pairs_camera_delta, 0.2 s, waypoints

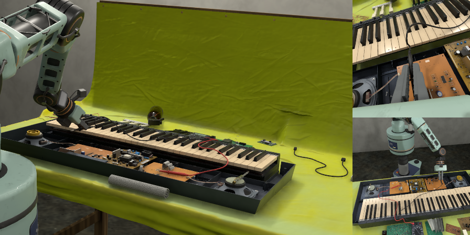R -304 40 1802, 38 53 76, 82 18 -54, 7. Camera 1315, 6 -97 -23

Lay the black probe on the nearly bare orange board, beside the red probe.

position x=+62 y=+7 z=-22 rotation rx=+0.2 ry=-3.8 rz=-0.9 grip=-3
